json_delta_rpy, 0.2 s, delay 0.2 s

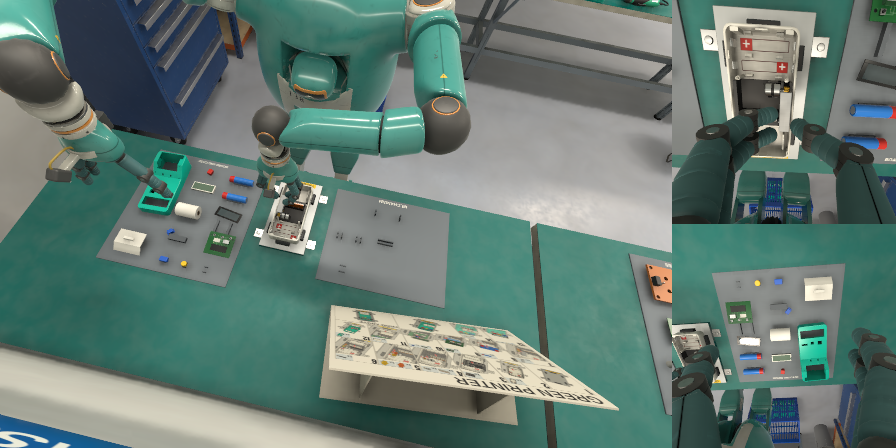R 553 -257 235, 0 0 -100, -1 -100 0, 126, tips 0 -75 146, 12 74 147, -12 74 147. L 415 -16 75, 1 0 -100, 1 -100 0, 12, tips 0 15 146, 12 -14 147, -12 -14 147. Base. Camera 815 156 761, -46 -3 -89, -21 98 8

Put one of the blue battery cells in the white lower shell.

{"right": {"position": {"x": -6.1, "y": 4.1, "z": -7.3}, "thumb": {"thumb_x": 0.0, "thumb_y": 3.9, "thumb_z": 0.0}, "index": {"index_x": 0.0, "index_y": -3.9, "index_z": 0.0}, "middle": {"middle_x": 0.0, "middle_y": -3.9, "middle_z": -0.1}}, "left": {"position": {"x": 0.0, "y": 10.0, "z": 3.8}, "grip": 0.10}}
